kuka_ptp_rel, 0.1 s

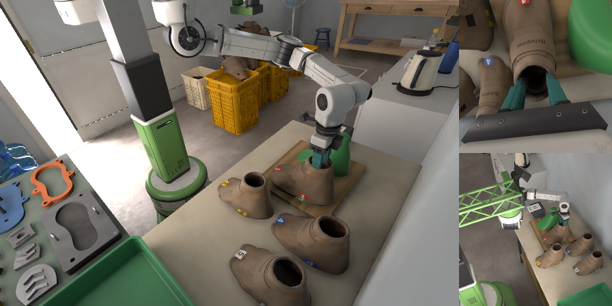R joints -68 73 96 95 -73 -86 -29, 769 128 171, 0 0 -100, 0 100 0, 42. Torso joints 542. Base. Camera 987 -451 701, -58 51 -63, 71 70 -9

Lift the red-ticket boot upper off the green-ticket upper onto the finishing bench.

PTP_REL {A1 0.00, A2 0.03, A3 -0.05, A4 -0.03, A5 -0.04, A6 -0.03, A7 0.04}
GRIP(52.5)
